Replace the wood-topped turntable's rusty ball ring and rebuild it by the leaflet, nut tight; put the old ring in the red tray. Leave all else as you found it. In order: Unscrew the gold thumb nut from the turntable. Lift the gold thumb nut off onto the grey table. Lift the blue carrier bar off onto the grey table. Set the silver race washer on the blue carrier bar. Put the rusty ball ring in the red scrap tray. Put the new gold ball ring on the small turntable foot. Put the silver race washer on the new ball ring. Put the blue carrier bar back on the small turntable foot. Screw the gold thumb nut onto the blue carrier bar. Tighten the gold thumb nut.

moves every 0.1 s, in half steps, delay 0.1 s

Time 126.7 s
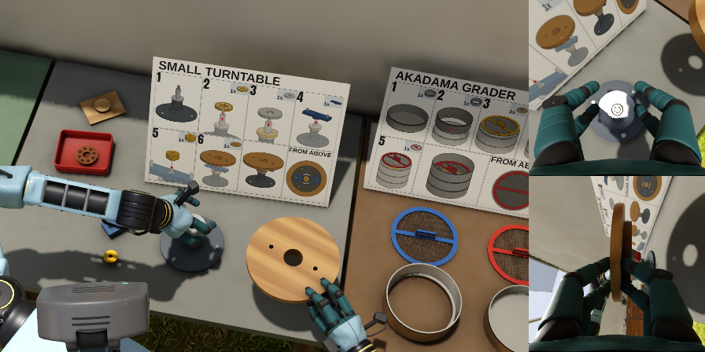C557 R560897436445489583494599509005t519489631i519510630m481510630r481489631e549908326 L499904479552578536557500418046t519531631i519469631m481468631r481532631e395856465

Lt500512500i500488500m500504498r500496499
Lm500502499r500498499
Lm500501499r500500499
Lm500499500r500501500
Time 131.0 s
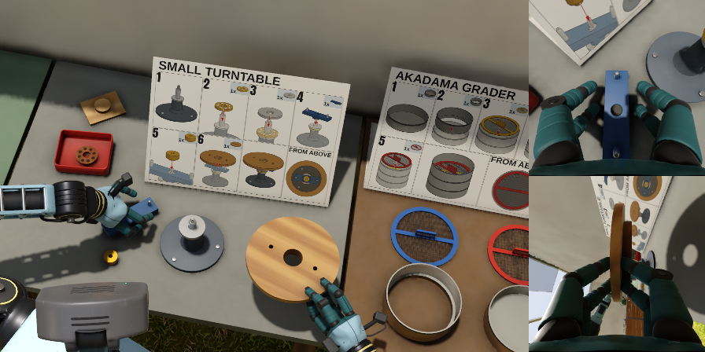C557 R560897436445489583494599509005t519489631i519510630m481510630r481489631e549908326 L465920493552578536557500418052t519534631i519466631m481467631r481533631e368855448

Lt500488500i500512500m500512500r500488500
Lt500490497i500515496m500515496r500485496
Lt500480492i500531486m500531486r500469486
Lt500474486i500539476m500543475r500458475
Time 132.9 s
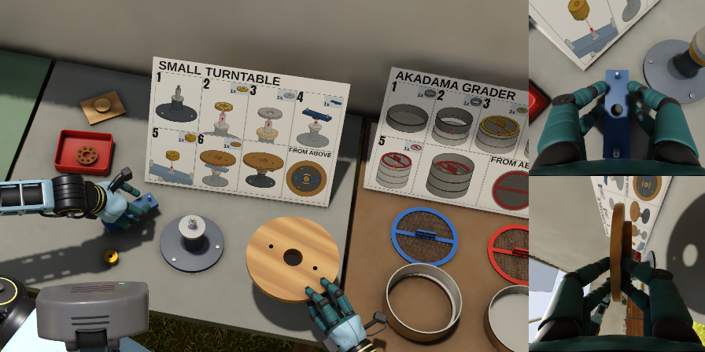C557 R560897437445489583494599509005t519489631i519510630m481510630r481489631e549908326 L465913493552578536557500418025t519521631i519480631m481476632r481524632e367853447

L523370486500516500500m500513496r500488496
L542390479500528500500r500487496
Re498502502 L556416472500538500500m500514496e532486533
L567444467500546500500r500486496
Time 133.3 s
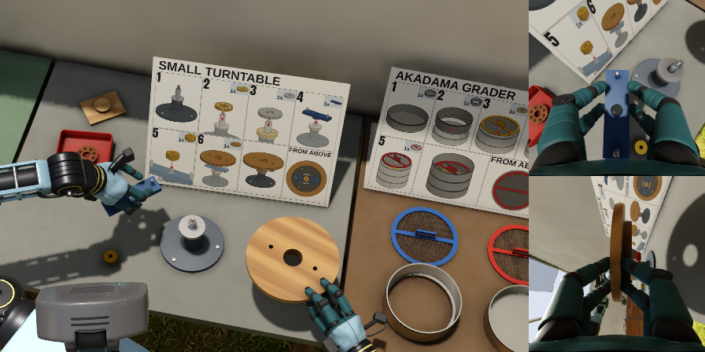C557 R560897436445489583494599509005t519489631i519510630m481510630r481489631e549908326 L467896492553578533553500415025t519521631i519480631m481476632r481524632e367850447

L571466464500548500500m500515495r500486495
L573482464500550500500r500485495
L573492464500548498500
L573496464500548498500m500516495r500484495
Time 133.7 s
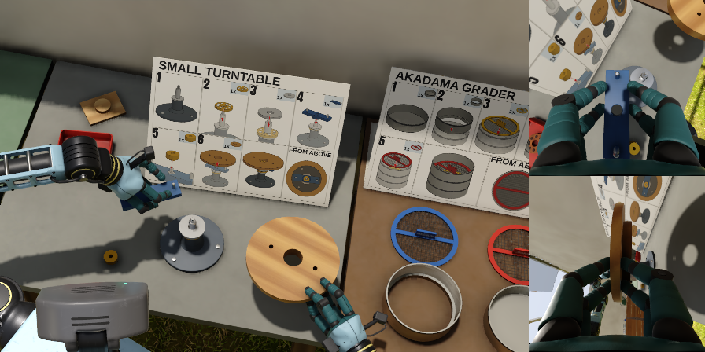C557 R560897437445489583494599509005t519489631i519510630m481510630r481489631e549908326 L479887486560578518528500404025t519521631i519480631m481477632r481524632e373849454

L573498464500548498500m500516495
L573498464500550498500m500517494r500483494
L571502466500548500500r500482494
L559514471502540498500m500518494
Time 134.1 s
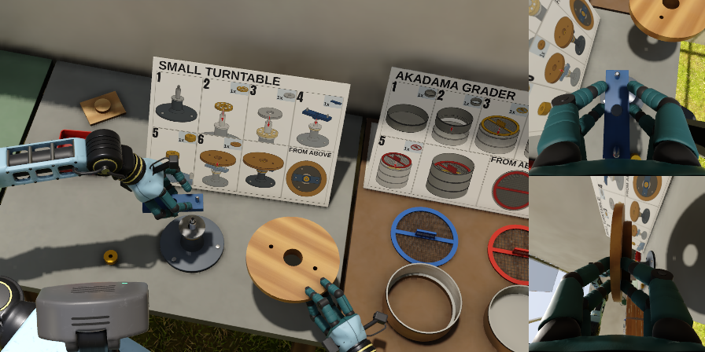C557 R560897437445489583494599509005t519489631i519510630m481510630r481489631e549908326 L491887481563578501502500400025t519521631i519480631m481477632r481524632e383850460

L542526477502528498500r500481494
L523524486m500519493
L511514491500508500500r500480493
L502504496
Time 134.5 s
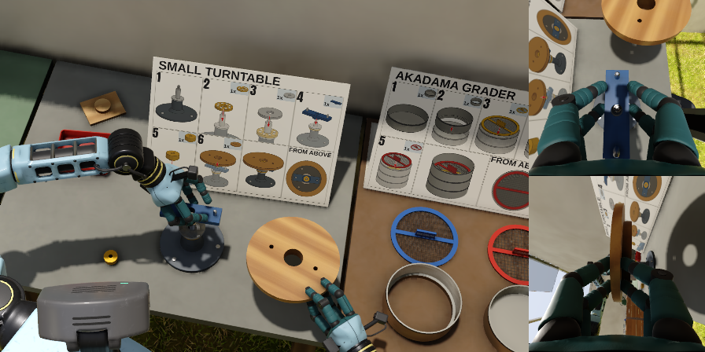C557 R560897436445489583494599509005t519489631i519510630m481510630r481489631e549908326 L500890477562578490484500401025t519521631i519480631m481477632r481523632e391853464

Lm500520493r500479493
hold
Lm500521492r500478492
L498500498
L496508498r500477492
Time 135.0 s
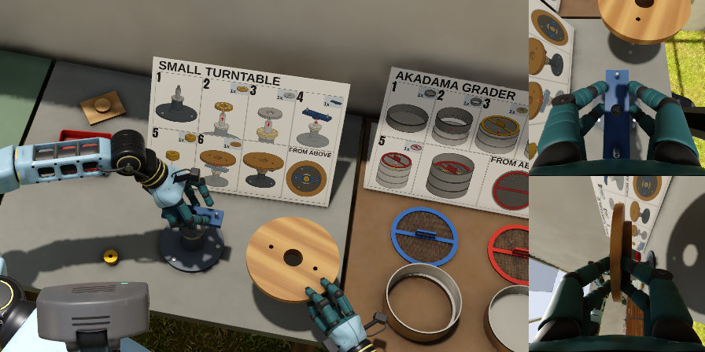C557 R560897436445489583494599509005t519489631i519510630m481510630r481489631e549908326 L500891477562578489482500402025t519521631i519480631m481477632r481523631e392853464

L496518498m500522492
L496526498
L498526498m500523491r500476491
L498520500r500475491
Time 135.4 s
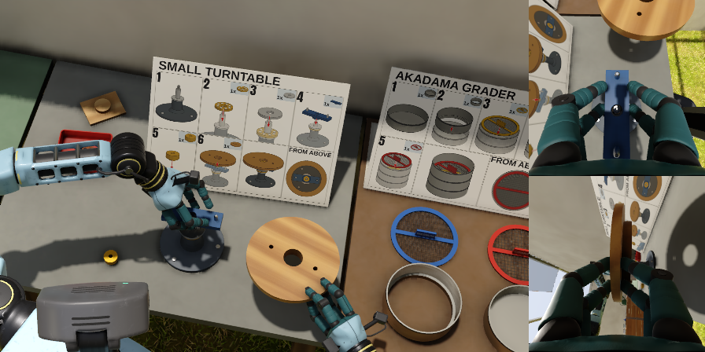C557 R560897436445489583494599509005t519489631i519510630m481510630r481489631e549908326 L500894477562578488482500402025t519521631i519480631m481477632r481523632e392854464

hold
L498502498m500524491
Lm500524490r500474490
Lm500525490
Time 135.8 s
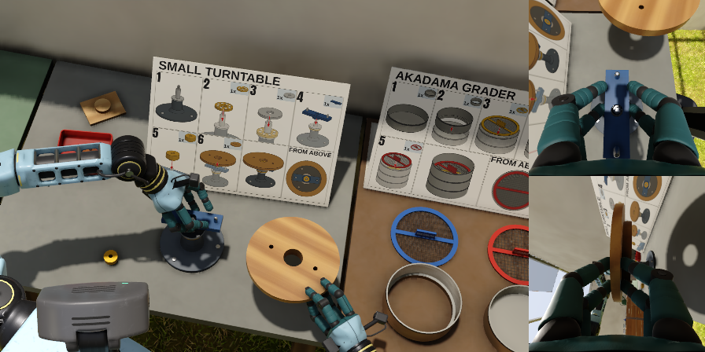C557 R560897436445489583494599509005t519489631i519510630m481510630r481489631e549908326 L500896477562578489482500402025t519521631i519480631m481477632r481523632e392855464

Lr500473490
L498500498
L498508498m500526489r500472489
L498516498
L498520498m500527489
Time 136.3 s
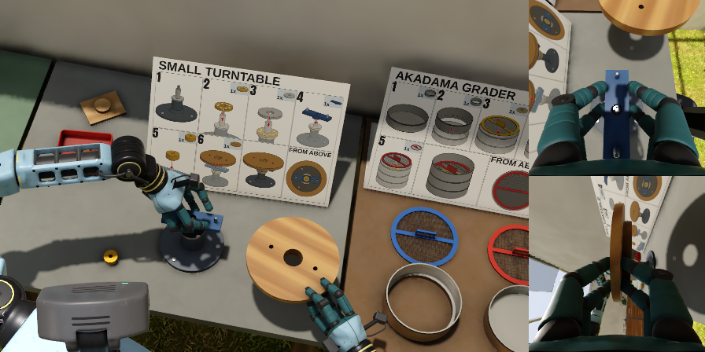C557 R560897436445489583494599509005t519489631i519510630m481510630r481489631e549908326 L500897477562578489482500402025t519521631i519480631m481477631r481523632e392855464

L498520498r500471489
Lr500471488
Lt500506500i500494500m500522490r500476490
Lt500513500i500486500m500514493r500485493
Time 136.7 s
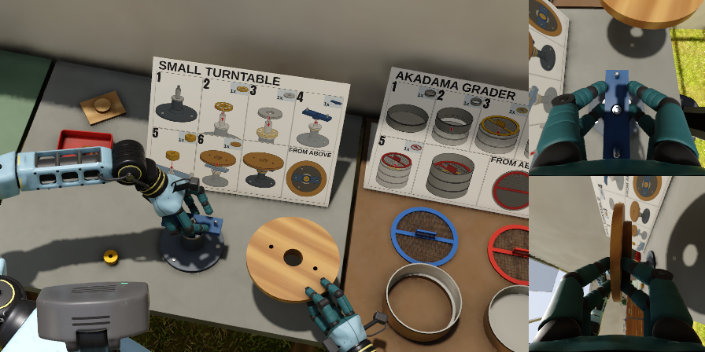C557 R560897436445489583494599509005t519489631i519510630m481510630r481489631e549908326 L500900477562578488482500402025t519521631i519480631m481477632r481523632e392856464

Lm500512493r500487493
Lm500510494r500489494
Lm500509496r500490495
L496498500m500507497r500492496
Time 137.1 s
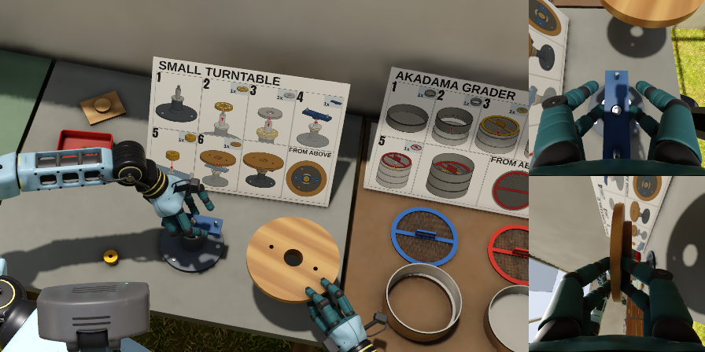C557 R560897436445489583494599509005t519489631i519510630m481510630r481489631e549908326 L500900477562578489482500402048t519533631i519468631m481476630r481523630e392856464

Lm500505498r500494497
Lm500503499r500496498
Lm500502500r500498500
Lm500501500r500499500
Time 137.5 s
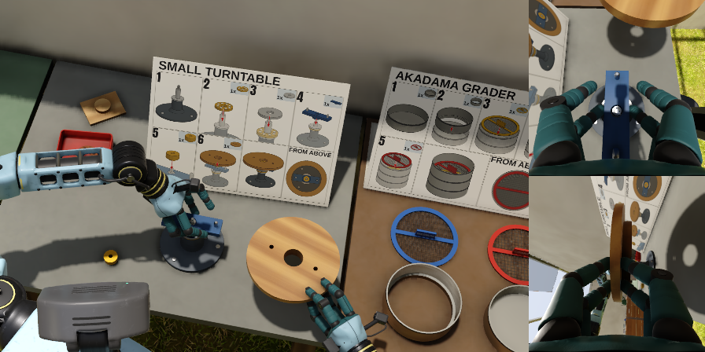C557 R560897436445489583494599509005t519489631i519510630m481510630r481489631e549908326 L500900477562578489482500402052t519534631i519466631m481476629r481524629e392856464

Lm500499501r500501501
Lm500497501r500502501
Lm500495501r500504501
Lm500493501r500506501
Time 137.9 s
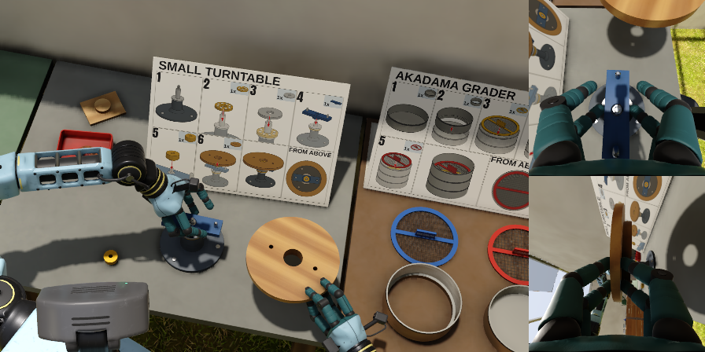C557 R560897436445489583494599509005t519489631i519510630m481510630r481489631e549908326 L500900477562578489482500402052t519534631i519466631m481474630r481526630e392856464

Lm500494501r500507501
hold
hold
Lm500498500
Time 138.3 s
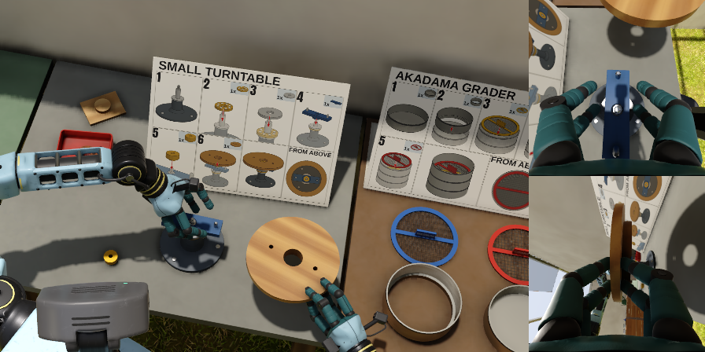C557 R560897436445489583494599509005t519489631i519510630m481510630r481489631e549908326 L500900477562578489482500402052t519534631i519466631m481468631r481532631e392856464

hold
Lm500499500
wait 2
L498472498
L496446498500498500500t500494500i500506500m500506500r500494500e498474502
L479434492500490506500t500488500i500512500m500512500r500488500e484468497
